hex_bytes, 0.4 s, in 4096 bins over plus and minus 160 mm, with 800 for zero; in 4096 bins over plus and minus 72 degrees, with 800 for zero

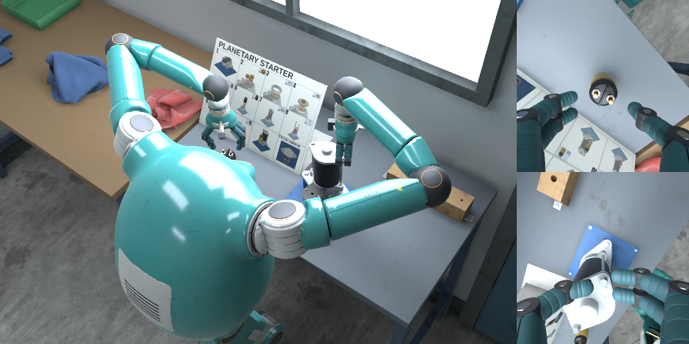R 137 1230 1040, -1 100 0, -16 0 -99, 19, tips 0 -19 130, 12 17 130, -12 18 131. L -202 1344 1204, 0 100 1, -100 0 -3, 62, tips 0 40 146, 12 -39 147, -12 -39 147. Base. Camera 1465, -6 78 63, 100 8 0

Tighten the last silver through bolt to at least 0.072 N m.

80A7FD8767FE80372ED89800800800800800800800800800800800800800800800810800800800800800800800800800800800800
